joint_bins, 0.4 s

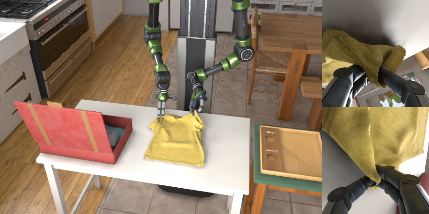R joints -25 -27 100 -2 -69 21, 350 -134 32, 69 6 -72, 72 6 70, 0, tips 0 -4 145, 12 3 146, -12 4 148. L joints -69 -19 87 -74 -95 -27, 355 72 85, 76 -2 -65, 39 81 43, 0, tips 0 5 144, 12 -2 148, -12 -2 147. Torso joints 767. Base. Camera 1978 277 1232, -80 -20 -56, -24 97 -1

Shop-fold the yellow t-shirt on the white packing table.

128 128 128 128 128 128 0 128 128 128 128 128 128 128 128 128 125 127 118 102 150 99 0 128 128 128 128 128 128 128 128 128 128 128 128 128
